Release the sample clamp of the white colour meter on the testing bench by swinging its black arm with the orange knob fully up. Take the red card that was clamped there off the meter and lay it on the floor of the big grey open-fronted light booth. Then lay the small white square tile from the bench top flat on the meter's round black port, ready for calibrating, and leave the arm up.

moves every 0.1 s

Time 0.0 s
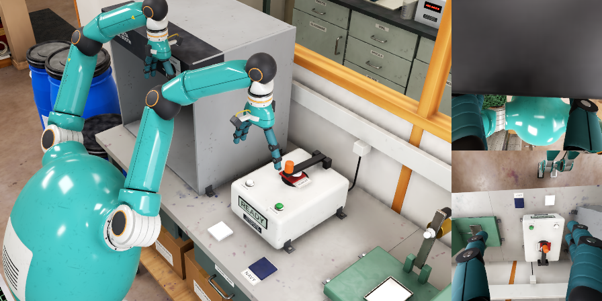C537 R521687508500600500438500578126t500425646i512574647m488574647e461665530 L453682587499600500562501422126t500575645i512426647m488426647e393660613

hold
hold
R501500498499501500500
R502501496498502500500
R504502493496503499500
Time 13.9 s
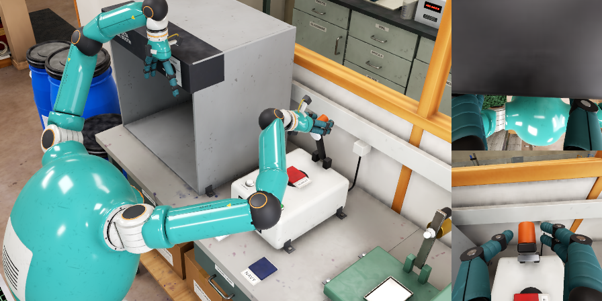C537 R574711579572538558563500422043t500470645i512529647m488530647e524707472 L453682587499600500562501422126t500575645i512426647m488426647e393660613

R497497499t500511500i500488500m500488500
Rt500503499i500497499m500497499
Rt500514495i500489496m500489496
Rt500524490i500481493m500481493
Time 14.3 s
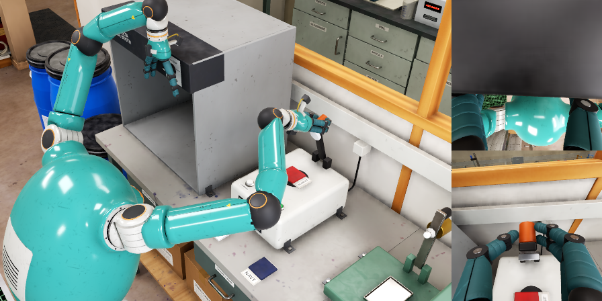C537 R573710579572538558563500422023t500480644i512519646m488521646e523706472 L453682587499600500562501422126t500575645i512426647m488426647e393660613

Rt500526488i500479492m500478492
hold
Rt500525488i500480492m500478491
hold
Rt500526487i500480492m500478491
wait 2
R504500503i500479492m500477491
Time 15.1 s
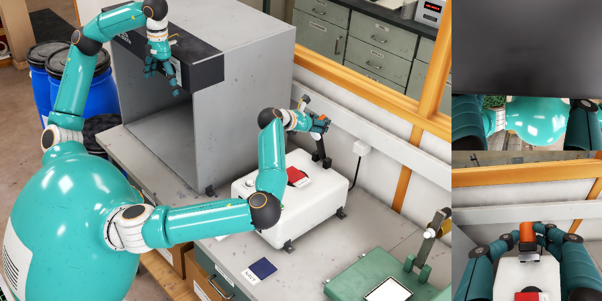C537 R573710579572538558563500422019t500482644i512517645m488519646e523706472 L453682587499600500562501422126t500575645i512426647m488426647e393660613

R509499507500500499500t500527486m500477490
R513499510
R514500511501500499500t500526487m500477491
R515501511501500499500
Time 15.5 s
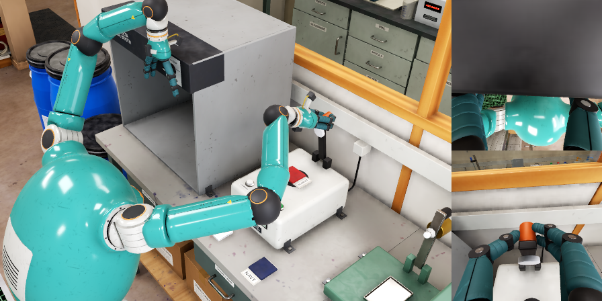C537 R578709583572537559563500422018t500482644i512516646m488519646e524707477 L453682587499600501562501422126t500575645i512426647m488426647e393660613

R514502511501500499500t500525488i500481492m500479492
R513503510501500499500
R511504509t500524489i500483493m500480493
R510504508500500499500t500523489i500484493
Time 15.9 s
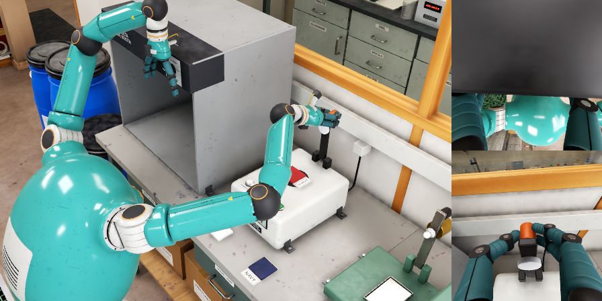C537 R583710587573535559563500422018t500482644i512516646m488519646e524708482 L453682587499600501562501422126t500575645i512426647m488426647e393660613

R510504507t500522490m500481493
R509505507501500499500t500521491i500485494
R508504505m500482493
R505503503t500520491i500486494
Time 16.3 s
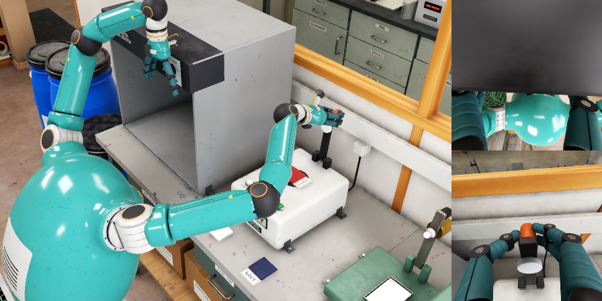C537 R586710590573534559563500422017t500483644i512515645m488519646e524709485 L452682586499600501562501422126t500575645i512426647m488426647e393660613

hold
Rt500519492i500487495
hold
Rt500515494i500490496m500487495
Rt500505498i500497499m500495499
Rt500499500i500501500m500501500
Rt500498500i500502500m500502500
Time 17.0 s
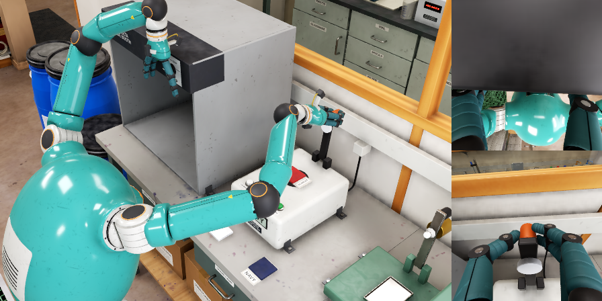C537 R586710590573534559563500422019t500482644i512516645m488519646e524709485 L452682586499600501562501422126t500575645i512426647m488426647e393660613

Rt500497500i500503500m500503500
Rt500497500i500504500m500504500
Rt500486501i500515501m500512501
Rt500478501i500525501m500520501
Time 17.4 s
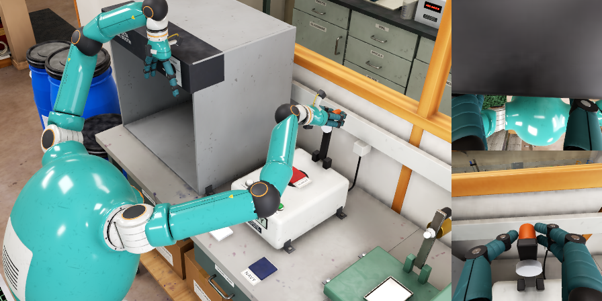C537 R587711590573534559563500422031t500475644i512522646m488525646e524710485 L453682587499600500562501422126t500575645i512426647m488426647e393660613

Rt500477501i500525501m500521501
Ri500516500m500515500
R500500500
hold
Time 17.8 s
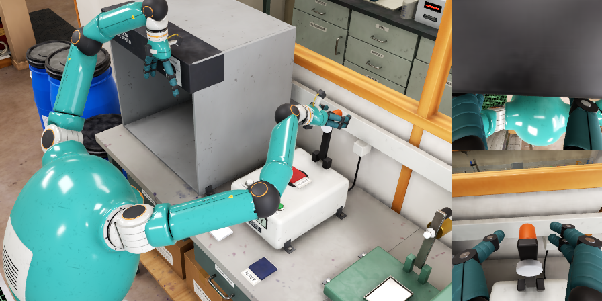C537 R587711590573534559563500422075t500453645i512546647m488545647e524710485 L453682587499600500562501422126t500575645i512426647m488426647e393660613

hold
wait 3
R499500499
R494497495500501501500
R487493490500502502500
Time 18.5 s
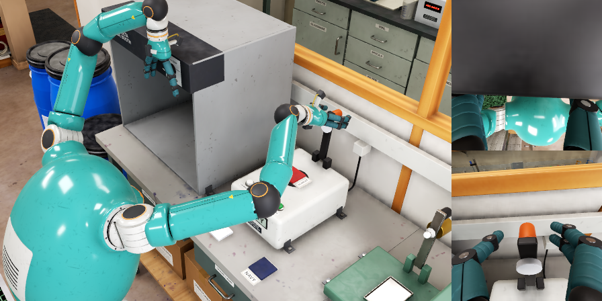C537 R587711590573534559563500422076t500453645i512546647m488546647e524709484 L453682587499600500562501422126t500575645i512426647m488426647e393660613

R476487483501504505500
R469485476502507508500
R470490477502510510500
R475498482502513512500
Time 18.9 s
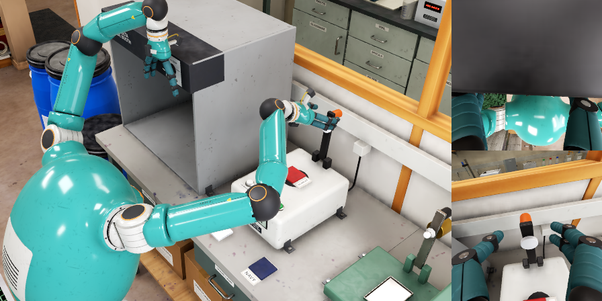C537 R576706581574539554556507418077t500453645i512546647m488546647e523705478 L453682587499600500562501422126t500575645i512426647m488426647e393660613

R481504488502514514500e497489506
R486508492502514515500
R489510493502514514500
R490512494502513514500
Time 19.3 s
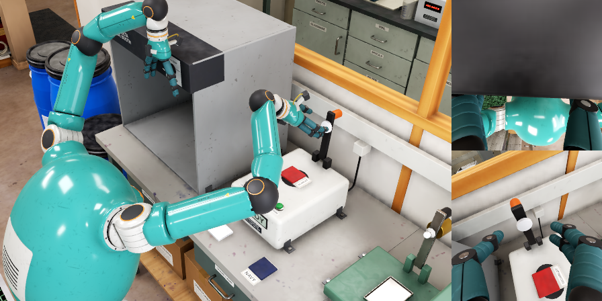C537 R568709575574554539533520408077t500452645i512546647m488546647e522702482 L453682587499600500562501422126t500575645i512426647m488426647e393660613

R492513496502513513500
R494514496502514513500
R493514497502513514500
R494513496503513514500
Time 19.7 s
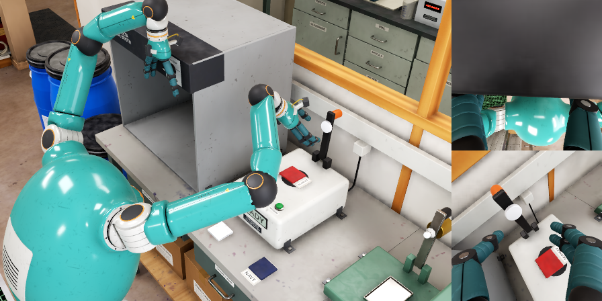C537 R565715573568568527510528404077t500452645i512546647m488546647e522702487 L453682587499600500562501422126t500575645i512426647m488426647e393660613

R494513496503514513500
R494514496502514513500
R494515497502513514500
R494514496502513513500
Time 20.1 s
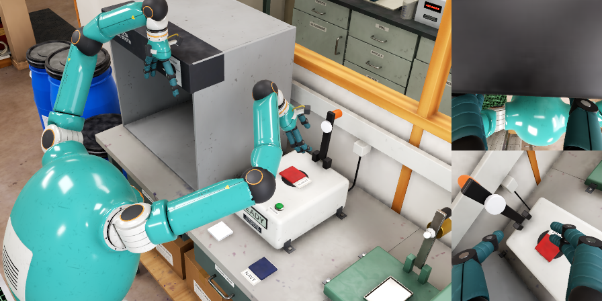C537 R562721571558580517485531406077t500452645i512546647m488546647e521703492 L453682587499600501562501422126t500575645i512426647m488426647e393660613

R494514496502513513500
R494514496502513513500
R494514496503513514500
R494514495503514514500
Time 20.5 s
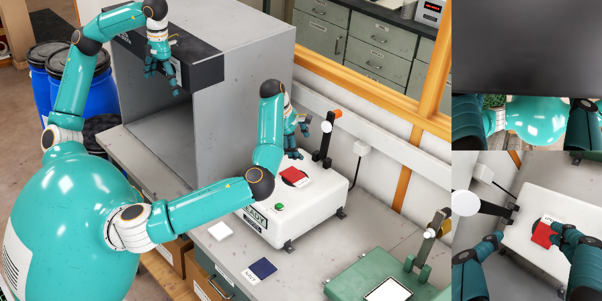C537 R559728569543590510461529413077t500452645i512546647m488546647e521705495 L453682587499600500562501422126t500575645i512426647m488426647e393660613

R494514496502513513500
R494514496502513513500
R495514496502513513500
R495514495503513513500e501499500
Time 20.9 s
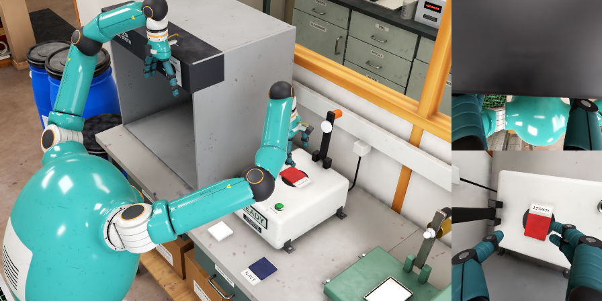C537 R556734567527596506440522423077t500452645i512546647m488546647e522707497 L453682587499600500562501422126t500575645i512426647m488426647e393660613

R495514496503513513500e500498497
R495512495502512512500e501503499
R496510497502509509500
R498508498501506506500
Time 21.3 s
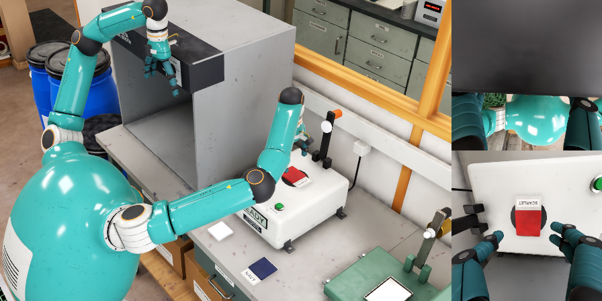C537 R554740566511599506425512435077t500452645i512546647m488546647e522708497 L453682587499600500562501422126t500575645i512426647m488426647e393660613

R499502499501503503500
R499501500500501501500
hold
hold
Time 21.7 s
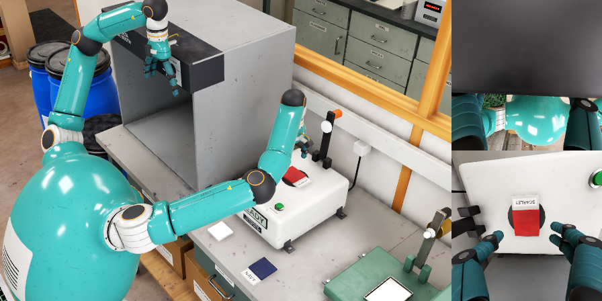C537 R554740566508599506422510438077t500452645i512546647m488546647e522709497 L453682587499600500562501422126t500575645i512426647m488426647e393660613

R501506500499500502500t500501500i500499500m500499500
R502512501498499503500
R503520502496499505500
R504523503495499506500
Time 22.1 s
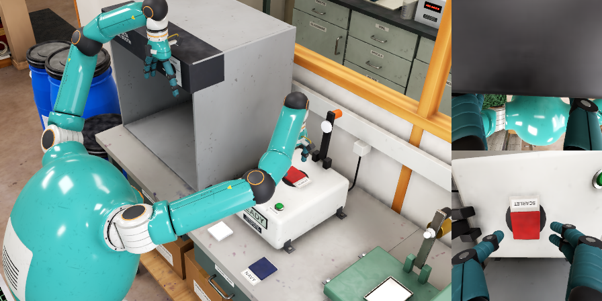C537 R554745566504600503423505437075t500453645i512546647m488545647e522711499 L453682587499600501562501422126t500575645i512426647m488426647e393660613

R503519502496500504500
R501513501498500502500
R500509500
R500509500
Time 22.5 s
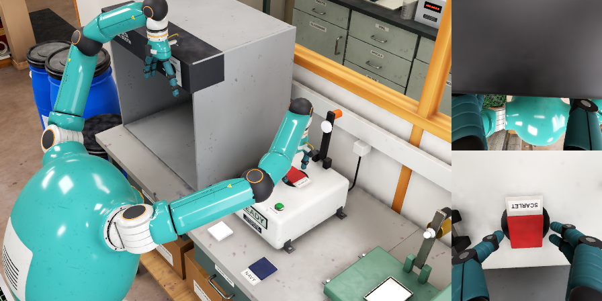C537 R555752566499600499423499436075t500453645i512546647m488545647e521713503 L453682587499600501562501422126t500575645i512426647m488426647e393660613

R501508500
R501507500
hold
hold
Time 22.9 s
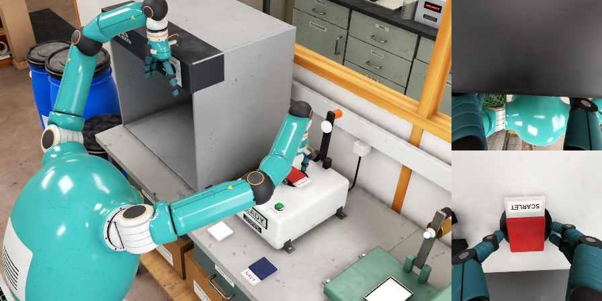C537 R555754567500600500423500437075t500453645i512546647m488545647e522715502 L453682587499600500562501422126t500575645i512426647m488426647e393660613

Rt500508500i500492500m500492500
Rt500511500i500488500m500488500
Rt500512500i500488500m500488500
Rt500503500i500498500m500498500
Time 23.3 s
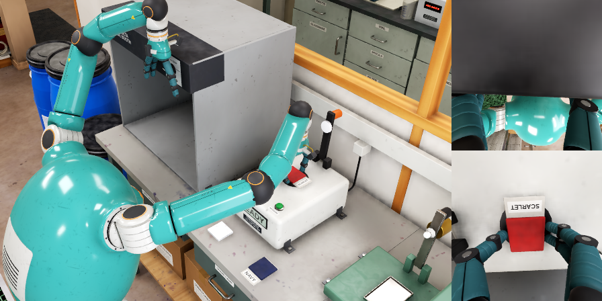C537 R555754567500600500423500437060t500460645i512537647m488537647e522715502 L453682587499600500562501422126t500575645i512426647m488426647e393660613

Rt500508499i500496499m500496499
Rt500512498i500492499m500493499
Rt500513498m500491499
Rt500514498i500490499m500490499
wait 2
R499496499
R497488497
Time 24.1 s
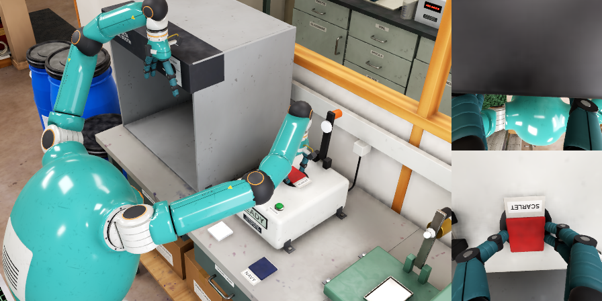C537 R555753566500600500423499437057t500462645i512536646m488536647e522714502 L453682587499600500562501422126t500575645i512426647m488426647e393660613

R488480490e502486486
R476478483500499500500e503480470
R464483476500496500500e504482459
R456489473500492500500e504489458
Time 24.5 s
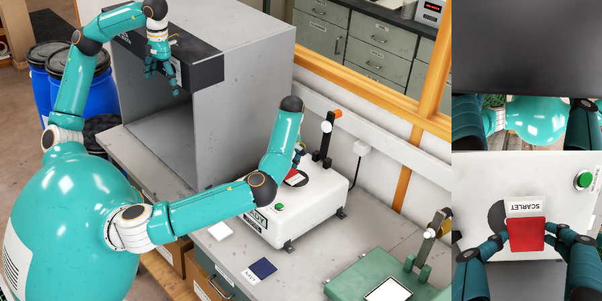C537 R548746561500600500424500436057t500462645i512536647m488536647e523708491 L453682587499600500562501422126t500575645i512426647m488426647e393660613

R452495473500489500500e502493459
R449499474500488500500e501497465
R449500474499487500500e500499470
R449501474499486500500e498497474
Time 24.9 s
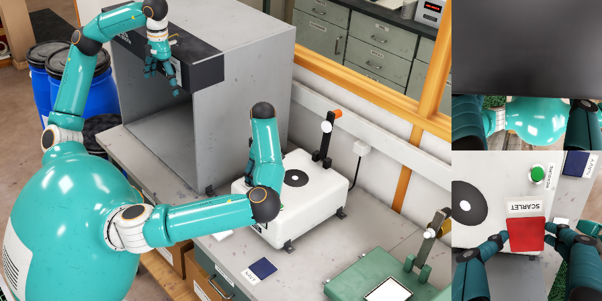C537 R528744549502600500435501424057t500462645i512536647m488536647e524706475 L453682587499600500562501422126t500575645i512426647m488426647e393660613

R450500475500487500500
R449500477500487500500
R448507481499486500500
R448512489500485500500
